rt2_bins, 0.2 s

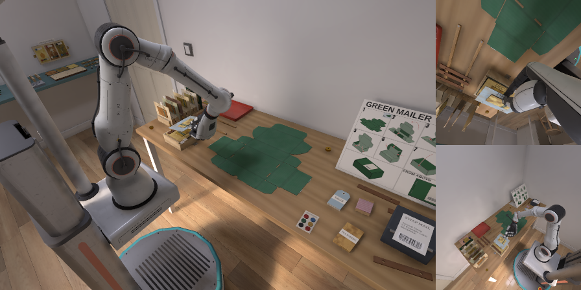R 480 104 127, 3 97 -26, -11 -25 -96, 0, tips 21 59 176, 23 76 178, 9 64 90, -14 60 79, -31 59 72. Base. Camera -144 -701 749, 55 58 -60, 66 -74 -10

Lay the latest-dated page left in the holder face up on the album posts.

0 128 141 131 127 127 127 254 128 128 128 128 128 128 128 128 128 128 128 128 128 128 128 128 128 128
